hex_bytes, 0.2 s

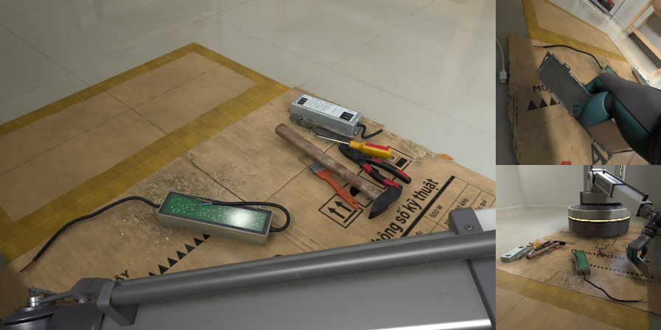R -239 599 274, -7 100 -1, 0 1 100, 0, tips 19 53 115, 21 64 122, 5 59 122, -12 60 118, -28 66 107. Camera 655, 0 68 73, 100 0 0

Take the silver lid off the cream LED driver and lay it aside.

7FB7FA827800800800FFF8008008008008008007FD7F37F6800800800800800800
